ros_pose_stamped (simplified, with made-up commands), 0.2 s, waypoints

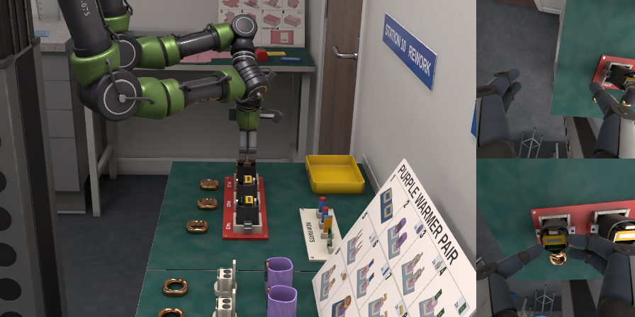R 431 114 85, 0 3 -100, 1 -100 -3, 33, tips 0 -26 130, 12 24 131, -12 25 131. L 429 292 127, 4 -2 -100, 5 -100 2, 109, tips 0 63 146, 12 -63 147, -12 -62 147. Base. Camera 410 -1378 706, 0 92 -39, 100 1 1
right_pose: {position: {x: 0.4315, y: 0.1138, z: 0.0846}, orientation: {x: -1.000, y: -0.005, z: 0.001, w: 0.016}}
right_gripper: {position: 0.0327}
right_thumb: {thumb_x: 0.0000, thumb_y: -0.0256, thumb_z: 0.1296}
right_index: {index_x: 0.0115, index_y: 0.0239, index_z: 0.1306}
right_middle: {middle_x: -0.0115, middle_y: 0.0245, middle_z: 0.1306}
left_pose: {position: {x: 0.4286, y: 0.2919, z: 0.1265}, orientation: {x: 0.999, y: 0.025, z: 0.022, w: 0.010}}
left_gripper: {position: 0.1085}
left_thumb: {thumb_x: 0.0000, thumb_y: 0.0630, thumb_z: 0.1457}
left_index: {index_x: 0.0115, index_y: -0.0629, index_z: 0.1473}
left_middle: {middle_x: -0.0115, middle_y: -0.0622, middle_z: 0.1472}
base: {forward: 0.0000, left: 0.0000, turn_left: 0.000}

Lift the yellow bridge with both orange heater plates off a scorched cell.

right_pose: {position: {x: 0.4314, y: 0.1136, z: 0.0739}, orientation: {x: -1.000, y: -0.004, z: 0.001, w: 0.019}}
right_gripper: {position: 0.0331}
right_thumb: {thumb_x: 0.0000, thumb_y: -0.0255, thumb_z: 0.1296}
right_index: {index_x: 0.0115, index_y: 0.0242, index_z: 0.1307}
right_middle: {middle_x: -0.0115, middle_y: 0.0248, middle_z: 0.1307}
left_pose: {position: {x: 0.4287, y: 0.2922, z: 0.1264}, orientation: {x: 0.999, y: 0.025, z: 0.022, w: 0.010}}
left_gripper: {position: 0.0732}
left_thumb: {thumb_x: 0.0000, thumb_y: 0.0430, thumb_z: 0.1432}
left_index: {index_x: 0.0115, index_y: -0.0452, index_z: 0.1468}
left_middle: {middle_x: -0.0115, middle_y: -0.0437, middle_z: 0.1467}
base: {forward: -0.0004, left: 0.0000, turn_left: 0.000}
